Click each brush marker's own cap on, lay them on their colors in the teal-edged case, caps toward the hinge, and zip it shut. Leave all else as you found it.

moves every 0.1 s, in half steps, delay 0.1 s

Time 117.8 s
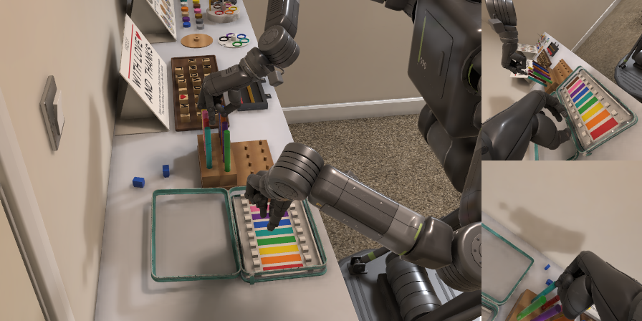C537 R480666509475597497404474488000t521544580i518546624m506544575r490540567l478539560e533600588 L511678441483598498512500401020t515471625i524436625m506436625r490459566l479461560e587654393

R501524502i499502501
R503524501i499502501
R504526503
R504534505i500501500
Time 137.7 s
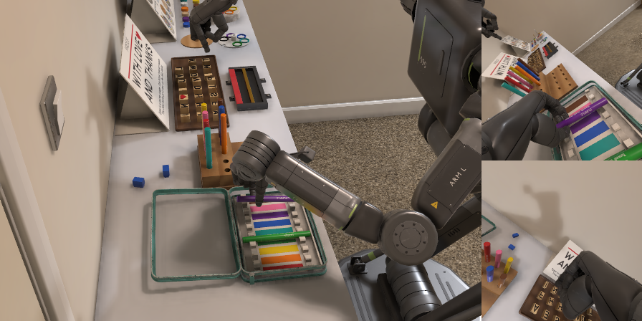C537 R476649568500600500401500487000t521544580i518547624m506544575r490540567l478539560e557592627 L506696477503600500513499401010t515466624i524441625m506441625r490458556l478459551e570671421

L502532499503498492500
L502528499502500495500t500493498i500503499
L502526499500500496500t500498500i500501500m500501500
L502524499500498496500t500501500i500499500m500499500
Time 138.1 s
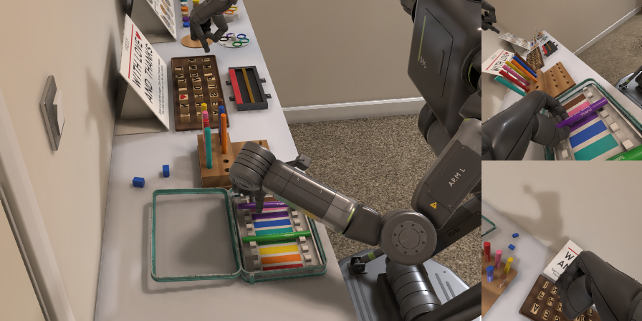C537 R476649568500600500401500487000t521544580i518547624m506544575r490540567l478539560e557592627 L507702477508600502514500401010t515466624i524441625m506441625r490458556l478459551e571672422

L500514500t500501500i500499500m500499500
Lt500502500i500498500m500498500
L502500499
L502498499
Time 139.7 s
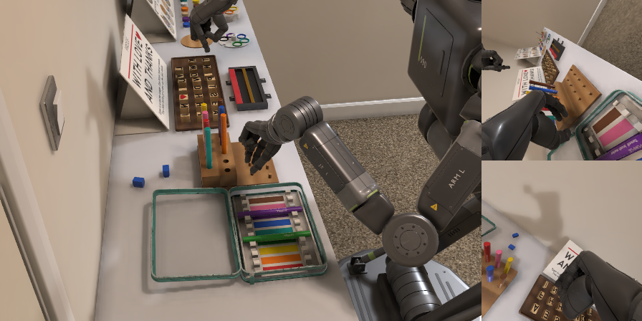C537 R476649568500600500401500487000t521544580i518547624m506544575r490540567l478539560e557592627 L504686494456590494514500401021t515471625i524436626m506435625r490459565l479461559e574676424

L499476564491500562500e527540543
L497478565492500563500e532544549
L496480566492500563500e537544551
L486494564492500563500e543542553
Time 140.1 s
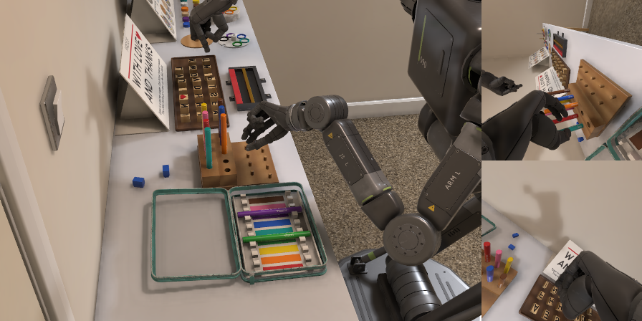C537 R476649568500600500401500487000t521544580i518547624m506544575r490540567l478539560e557592627 L502679510419558489513500401021t515471625i524436626m506435625r490459566l479461559e579683432

L476518562493500561500e550542559
L469534552492502550500e543536555
L461534534494502534500e525520544
L456522514496500520500e502506528
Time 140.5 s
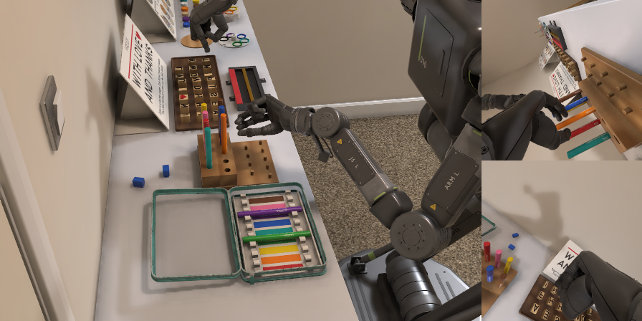C537 R476649568500600500401500487000t521544580i518547624m506544575r490540567l478539560e556592627 L497680523403521488513500401021t515471625i524436626m506435625r490459566l479461559e588691443

L457510498500500509500
L468502493t500494500i500506500m500505500
L482498495
Lt500494500i500506500m500506500
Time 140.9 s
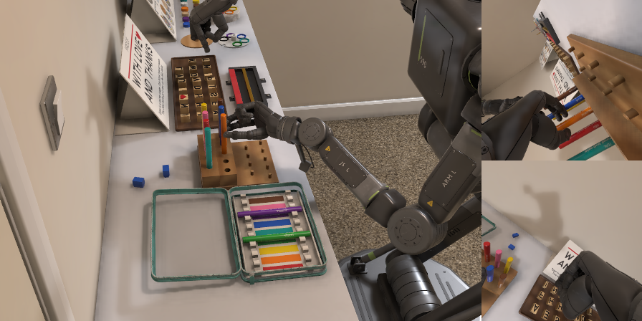C537 R476649568500600500401500487000t521544580i518547624m506544575r490540567l478539560e556592626 L489683524401512488512500401018t515470625i524437626m506437626r490459566l479461559e586691447

L501498497t500499500m500506500
Lt501497499m500501499
Lt501492497i499504498m500502498r500500499l500500499
Lt501488496i499505498m500503498r500500497l500500497
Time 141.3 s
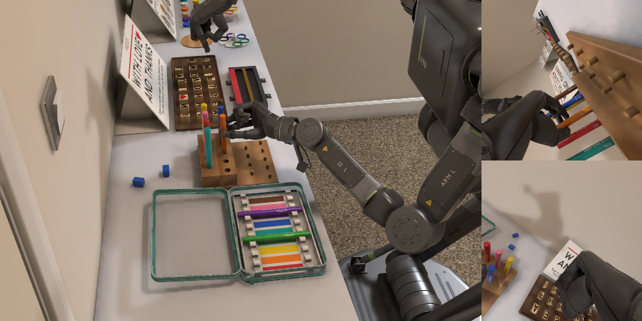C537 R476649568500600500401500487000t521544580i518547624m506544575r490540567l478539560e557592626 L488683524401512488512500401011t515468625i524441626m507442626r490459566l479461559e586691447

Lt501489497l501500497
Lr500500497
Lm499504498r499500497l501499498
L503498496t501491497l500500498
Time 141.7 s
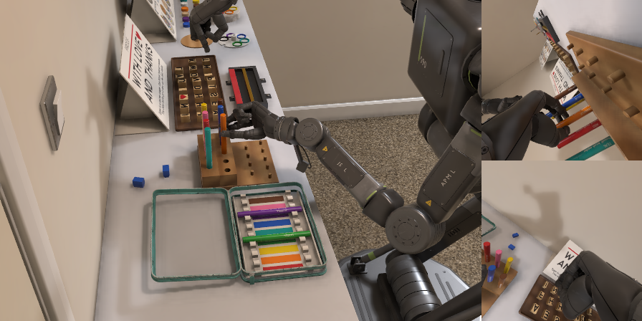C537 R476649568500600500401500487000t521544580i518547624m506544575r490540567l478539560e557592626 L488683524401512488512500401010t515465624i524441626m507441625r491459563l479461556e586691447

Lr500500497l500500498
Ll500500498
Lt501491498r500499497l500499498
hold
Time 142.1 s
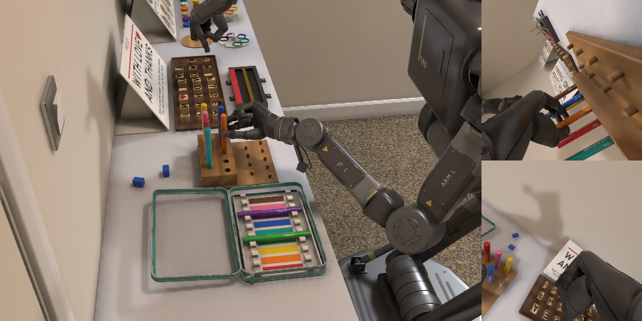C537 R476649568500600500401500487000t521544580i518547624m506544575r490540567l478539560e556592626 L488683524401512488512500401010t515466624i524441626m506441625r490460560l479461554e586691447

L502494499
L502474499r500499498l500499499
L502448499
L501428497
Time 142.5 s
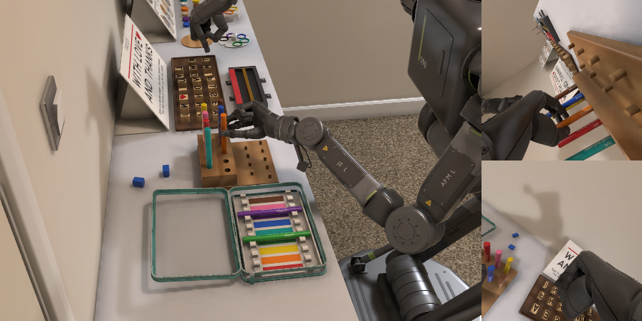C537 R476649568500600500401500487000t521544580i518547624m506544575r490540567l478539560e556592626 L488681524402512488512500401010t515466625i524441626m506441625r490458557l478460552e585691447

L503422492501500497500
L509430467503500483500
L518446439504500465500
L524474414506500451500
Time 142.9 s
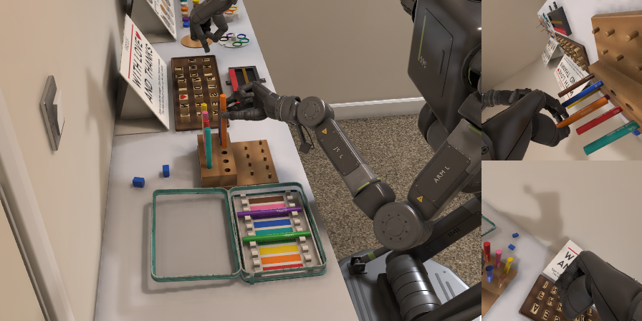C537 R476649568500600500401500487000t521544580i518547624m506544575r490540567l478539560e556592626 L488668522402517488512500401010t515466625i524441626m506441625r490458556l478459552e577685443

L528502405507500444500
L528516399507498439500
L526518400509498438500
L524520400509500438500
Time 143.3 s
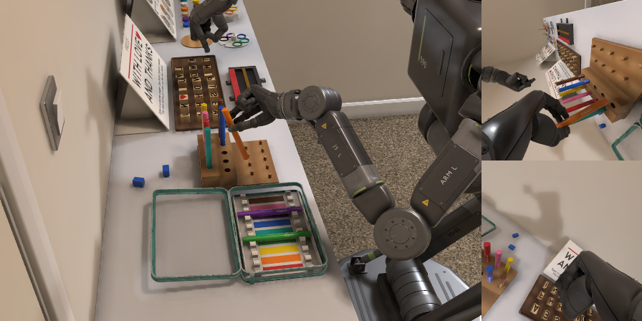C537 R476649568500600500401500487000t521544580i518547624m506544575r490540567l478539560e557592627 L494668503415551489512499401010t515466625i524441626m506441625r490458556l478459552e572676426

L523522399509500438500e509458438
L521520399509498438500
L522522397508498437500
L523528394509498438500
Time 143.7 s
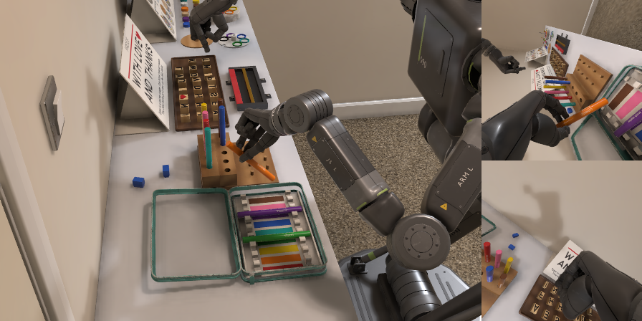C537 R476649568500600500401500487000t521544580i518547624m506544575r490540567l478539560e557592627 L500673484443582493512500401010t515466625i524441626m506441625r490458556l478459552e574667413

L522536392508500441500
L521542399508500450500
L521548408505500460500
L521556417503498470500
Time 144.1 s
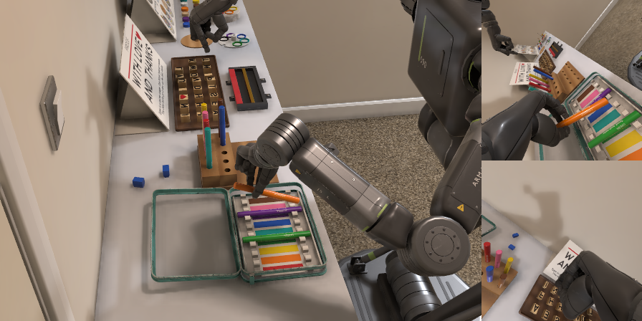C537 R476649568500600500401500487000t521544580i518547624m506544575r490540567l478539560e557592627 L505681463480598498512500401010t515466625i524441626m506441625r490458556l478459552e577661405

L521560422502498475500
L518554434501500479500
L515544447501500484500
L510526469500500491500
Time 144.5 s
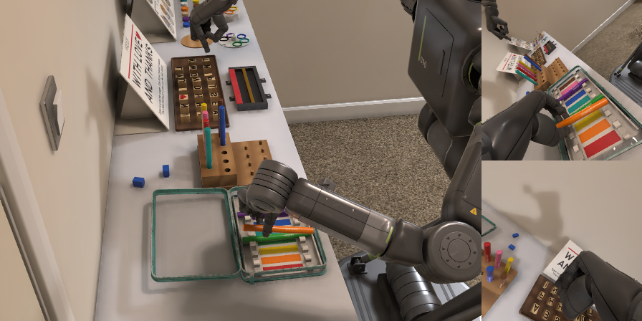C537 R476648568500600500401500487000t521544580i518547624m506544575r490540567l478539560e557592627 L510693447499600500513500401010t515466625i524441626m506441625r490458556l478459552e581661402

hold
hold
hold
hold
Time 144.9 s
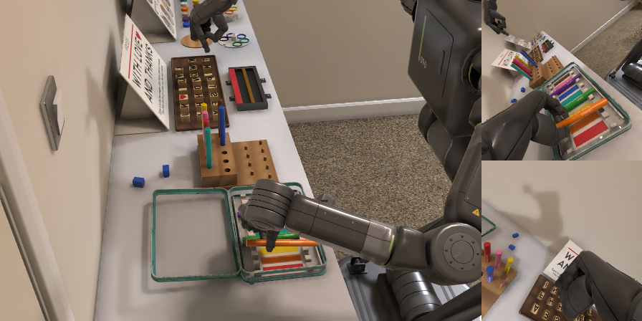C537 R476648568500600500401500487000t521544580i518547624m506544575r490540567l478539560e557592627 L511696443503600500512500401010t515466625i524441626m506441625r490458556l478459552e582661401

Lt500491497i498506498m500503499r499499499l500499499
L501498502
hold
hold
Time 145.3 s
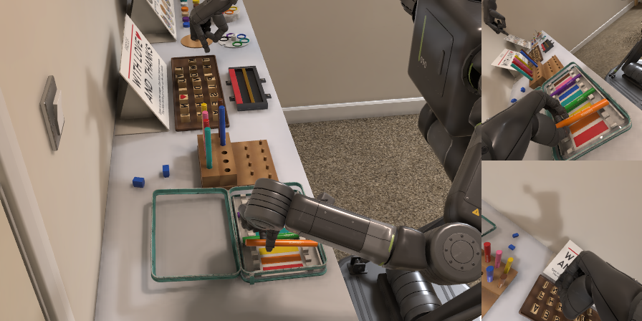C537 R476649568500600500401500487000t521544580i518547624m506544575r490540567l478539560e557592627 L511696443503600500513500401010t514466624i524441626m506441625r490457556l478458551e582661401

L501496502
hold
hold
L502512499500494496500
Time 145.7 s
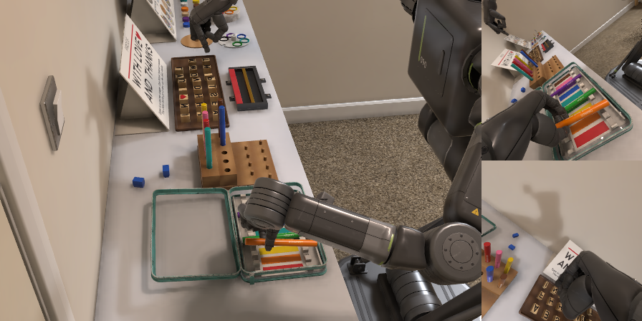C537 R476649568500600500401500487000t521544580i518547624m506544575r490540567l478539560e557592627 L511696444503600500513500401010t514466624i523441626m506441625r489457556l478458551e582661401

L500526500503490492500
L500532500503492492500
L501530502502496495500t501493498i500504499m500503499
L503528501500498496500t500498500i500501500m500501500
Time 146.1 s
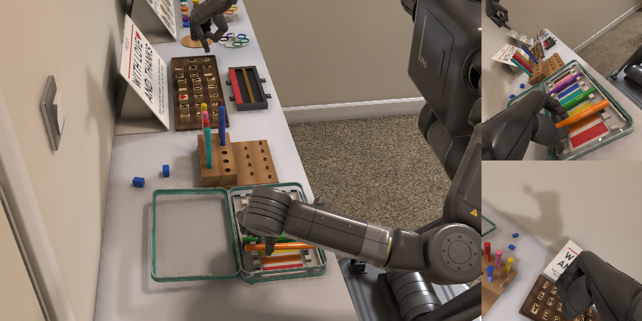C537 R476649568500600500401500487000t521544580i518547624m506544575r490540567l478539560e557592627 L511700443507600502517500402010t513466624i523441626m506441625r489457556l478458551e582663402

L503526501t500501500i500499500m500499500
L502514499t500501500i499499500m500499500
Lt500501500i500498500m500498500
Lt500502500i500498500m500498500
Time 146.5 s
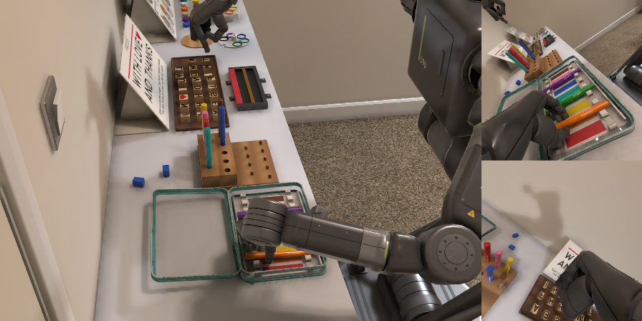C537 R476649568500600500401500487000t521544580i518547624m506544575r490540567l478539560e557592627 L511705444509600502518500402012t513467625i524440626m506440626r489457556l478458551e582664404

hold
Li500498500r500501501l500501501
Lt501500500r500501502
L502482499r500502506l501502505
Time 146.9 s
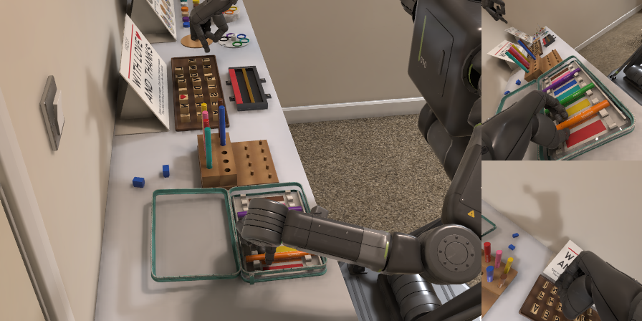C537 R476649568500600500401500487000t521544580i518547624m506544575r490540567l478539560e557592627 L511706444509600502518500402017t513469625i524438626m506438626r490458556l478459551e582664404

L500456500t501500500i500500499r500501504l501501503
L499436516499500507500t501502500i500499500m500498500l501501505
L499432545497500517500r500500502l501501504
L498442576495502531500l501501504
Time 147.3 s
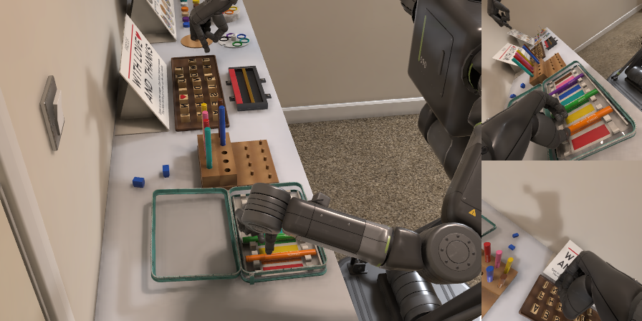C537 R476649568500600500401500487000t521544580i518547624m506544575r490540567l478539560e557592627 L510697446506600501518500402019t514470625i524437626m506436626r490459561l478460556e581662402

L496456604493502545500r500500502l500500502
L495468622492502554500r500500502
L495474626493502556500r500500502l500500501
L492476625491502557500r500500502
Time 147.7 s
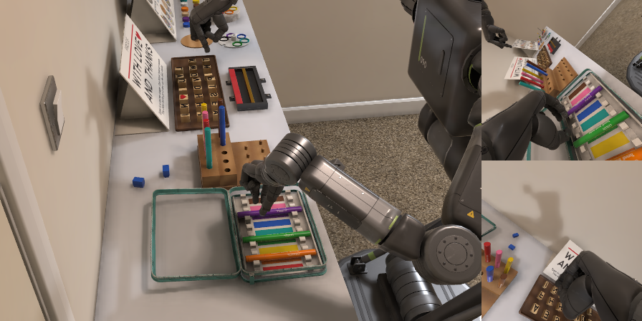C537 R476648568500600500401500487000t521544580i518547624m506544575r490540567l478539560e557592627 L508688467474596496517500401020t515471625i524436626m506436626r490459564l478461559e582665404

L492476623491502557500
L492474623492502559500e486550569
L493476622492504559500e489556580
L494476624490502560500
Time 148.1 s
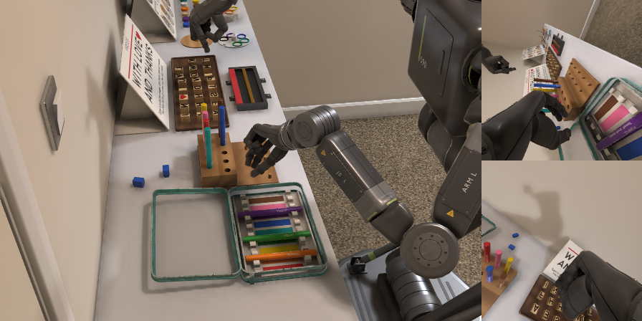C537 R476649568500600500401500487000t521544580i518547624m506544575r490540567l478539560e557592627 L504683492438578491515501401020t515471625i524436626m506436626r490459565l478461560e580673415

L491476621490502558500
L489480622491502557500
L486486617491502557500
L480504602492502554500
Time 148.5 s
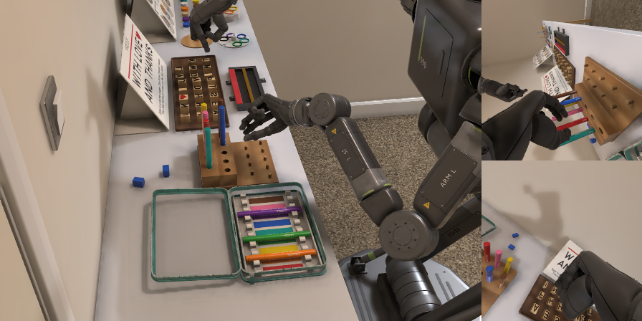C537 R476649568500600500401500487000t521544580i518547624m506544575r490540567l478539560e557592627 L501678517413547488514501401020t515471625i524436626m506436626r490459565l478461560e578684434

L472528582492500550500
L466542554493500541500
L461538529493502528500
L458524509496502515500
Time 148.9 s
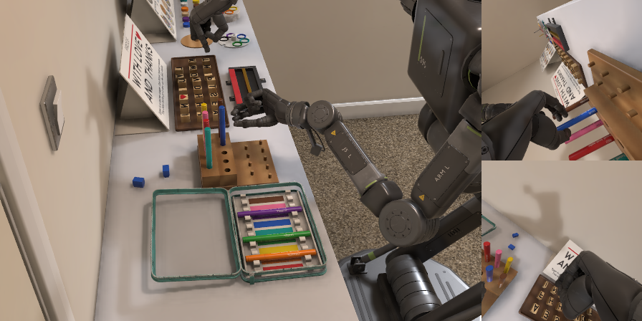C537 R476649568500600500401500487000t521544580i518547624m506544575r490540567l478539560e556592626 L496680532403519487513501401020t515471625i524436626m506436626r490459565l478461560e583691450

L458512495
L468504493t500494500i500507500m500506500
L482500495
Lt500494499i500507499m500506499
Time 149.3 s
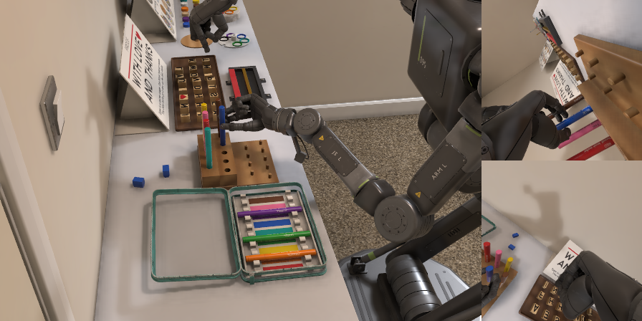C537 R476649568500600500401500487000t521544580i518547624m506544575r490540567l478539560e556592626 L487683533402512488513500401014t515468625i524439626m506439626r490459565l478461560e581690453

Lt500499499i500502499m500506499
Lt501496499i500504499m500502499
Lt501491498i499505499m500502499r500500499l501500498
Lt501488497i499506498m500503498r500500497
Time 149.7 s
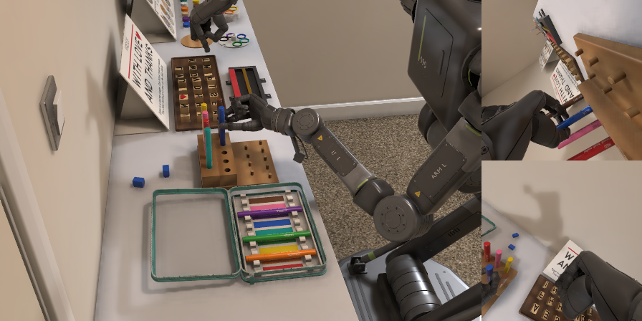C537 R476649568500600500401500487000t521544580i518547624m506544575r490540567l478539560e557592626 L487683533402512488513500401011t515468625i524442626m507442626r490459565l478461560e581690453

Ll501499497
Lr500500497
L503498496t501490497r500500497l501500497
L502498495l500500498
